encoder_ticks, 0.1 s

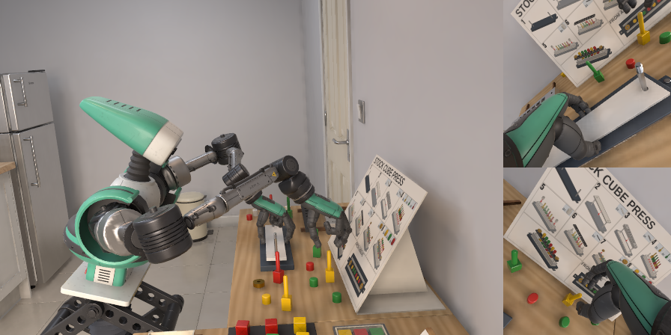R joints 126 58 -94 102 79 -72 42, 610 -218 104, 0 0 -100, 100 9 0, 32, tips 15 23 124, 24 70 125, 6 70 125, -10 40 66, -21 39 59. L joints 125 33 -98 123 68 -84 91, 485 19 30, -1 1 -100, -100 0 1, 52, tips 16 -12 125, 24 -78 125, 7 -79 125, -10 -43 56, -22 -42 51. Torso joints 130. Base. Camera 468 -1352 544, -3 98 -21, 100 1 -7
3485,2703,982,3212,2947,1227,2530,32,15,23,124,24,70,125,6,70,125,-10,40,66,-21,39,59,3473,2427,936,3442,2821,1089,3085,52,16,-12,125,24,-78,125,7,-79,125,-10,-43,56,-22,-42,51,130,0,0,2048

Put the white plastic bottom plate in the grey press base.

3485,2703,982,3212,2948,1226,2530,32,15,23,125,24,70,125,6,70,125,-10,41,66,-21,39,59,3477,2432,941,3440,2828,1087,3076,55,16,-11,125,24,-81,125,7,-82,125,-10,-43,56,-21,-42,51,130,0,0,2048
